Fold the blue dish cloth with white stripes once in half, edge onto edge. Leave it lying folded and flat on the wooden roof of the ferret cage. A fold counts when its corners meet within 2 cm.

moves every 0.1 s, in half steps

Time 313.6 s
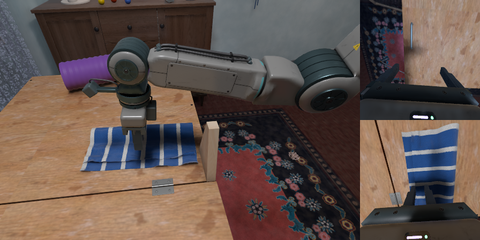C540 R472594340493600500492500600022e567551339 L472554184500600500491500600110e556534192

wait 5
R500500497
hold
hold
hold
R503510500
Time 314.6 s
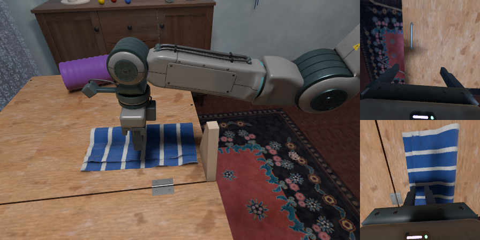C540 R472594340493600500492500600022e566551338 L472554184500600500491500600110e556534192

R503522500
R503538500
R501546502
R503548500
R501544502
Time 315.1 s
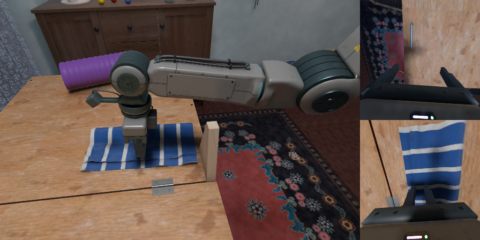C540 R472601340493600500492500600022e567551338 L472554184500600500491500600110e556534192

R503538500
R503532500
R503522500
hold
hold
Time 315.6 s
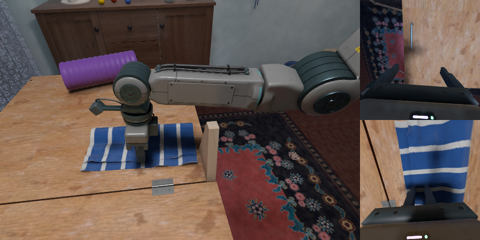C540 R472606340493600500492500600022e567552337 L472554184500600500491500600110e556534192

R503506500500500500497
hold
hold
R503504500500500500496
hold
R503504500500500500497
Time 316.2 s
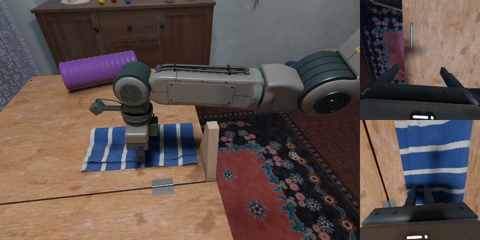C540 R472606340493600500492500600018e567552337 L472554184500600500491500600110e556534192

hold
R503504500500500500497
hold
R501506502500500500497
hold
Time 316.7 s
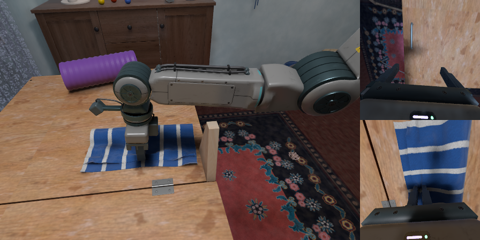C540 R472606340493600499491500600010e567552337 L472554184500600500491500600110e556534192

R501504502500500500497
hold
R503506500500500500497
hold
hold
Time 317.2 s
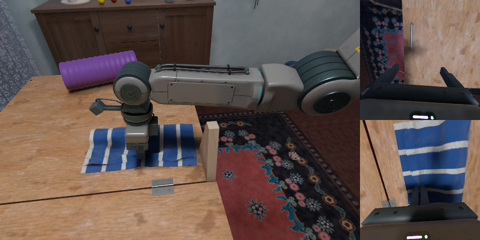C540 R472606340493600499491500600002e567552337 L472554184500600500491500600110e556534192

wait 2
R502492499502500499508
R502478496
R502464496
R502458496500500500508
R503466498
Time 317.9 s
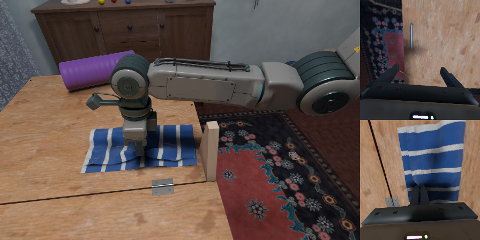C540 R472601339493600500491499600002e567552337 L472554184500600500491500600110e556534192

hold
hold
hold
hold
hold
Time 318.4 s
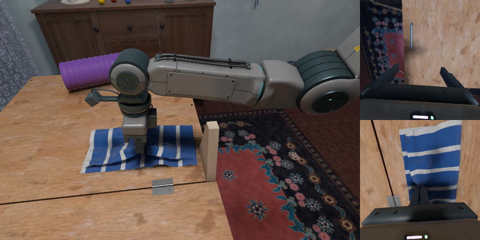C540 R472599339493600500491500600002e567551338 L472554184500600500491500600110e556534192

hold
R503500498
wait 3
R501500494
R501500489
R504500482
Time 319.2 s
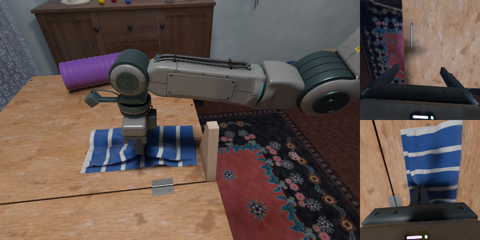C540 R472599339493600500491500600002e567552337 L472554184500600500491500600110e556534192

R504500479
R504500479
R502498480
hold
R504500492
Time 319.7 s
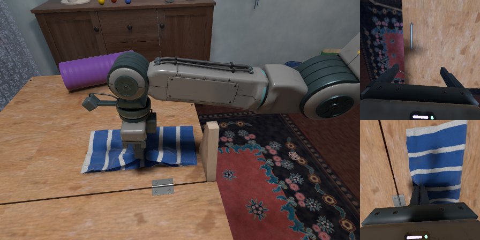C540 R473599335493600500491500600002e567552335 L472554184500600500491500600110e556534192

hold
hold
R502500499
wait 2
R502508499
R502516499
R503524500
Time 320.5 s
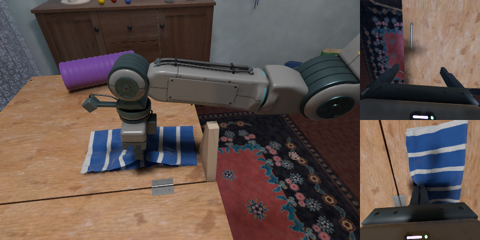C540 R473600334493600500491500600002e567552334 L472554184500600500491500600110e556534192

R503526500501500502521
R503520500
hold
hold
hold
